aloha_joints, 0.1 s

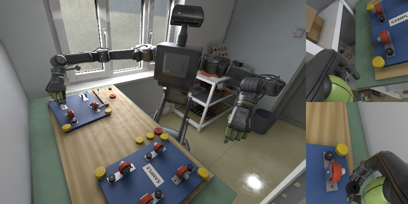R joints 65 70 -58 63 104 -65 -45, 526 -519 120, 0 0 -100, 87 49 0, 18, tips 15 28 124, 24 61 126, 6 61 125, -10 42 56, -22 42 51. L joints 62 75 -53 114 70 -69 28, 477 332 176, 0 0 -100, -99 17 0, 14, tips 15 -26 124, 15 -67 125, 6 -43 74, -9 -40 66, -21 -39 59. Torso joints 341. Base. Camera 972 176 565, -81 -28 -52, -37 93 8
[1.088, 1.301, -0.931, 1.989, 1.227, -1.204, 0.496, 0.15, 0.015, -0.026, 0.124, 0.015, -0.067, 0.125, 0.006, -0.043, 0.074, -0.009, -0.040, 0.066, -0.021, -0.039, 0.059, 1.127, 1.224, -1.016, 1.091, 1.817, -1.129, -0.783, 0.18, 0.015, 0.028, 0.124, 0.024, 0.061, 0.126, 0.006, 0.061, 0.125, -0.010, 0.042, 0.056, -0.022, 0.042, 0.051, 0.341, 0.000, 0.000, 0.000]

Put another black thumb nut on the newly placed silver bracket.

[1.088, 1.300, -0.931, 1.987, 1.226, -1.205, 0.495, 0.15, 0.014, -0.026, 0.124, 0.014, -0.068, 0.125, 0.006, -0.043, 0.074, -0.009, -0.040, 0.066, -0.021, -0.039, 0.060, 1.080, 1.213, -0.987, 0.947, 1.891, -1.169, -0.983, 0.03, 0.018, 0.049, 0.118, 0.022, 0.049, 0.122, 0.006, 0.052, 0.122, -0.011, 0.042, 0.056, -0.021, 0.041, 0.051, 0.341, 0.000, 0.000, 0.000]
